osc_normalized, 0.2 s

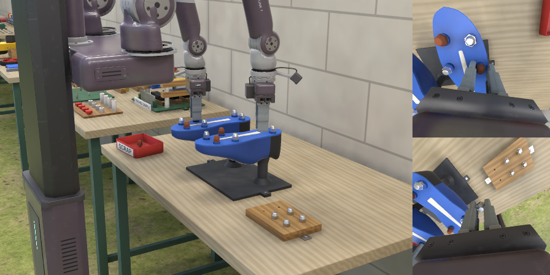R 377 -199 234, 0 0 -100, -42 -91 0, 16. L 349 127 191, 0 0 -100, 31 95 0, 25. Base. Camera -439 -1363 641, 46 84 -30, 87 -49 -1

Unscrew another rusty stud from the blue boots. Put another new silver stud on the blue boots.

[0.000, 0.000, 0.000, 0.000, 0.000, 0.000, 0.75, -0.005, -0.001, -0.004, -0.006, 0.006, -0.696, 0.47, 0.000, 0.000, 0.000]
